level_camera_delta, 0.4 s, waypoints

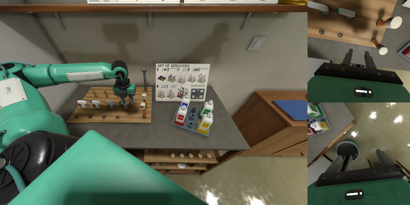R 514 194 89, 0 100 0, 87 0 -49, 110. L -156 445 436, 0 100 0, 100 0 -1, 38. Base. Head 29 46. Camera 1487, 0 72 70, 100 0 0

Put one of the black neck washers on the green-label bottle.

R500500501500500500500 L389621509500500501500 B500500500
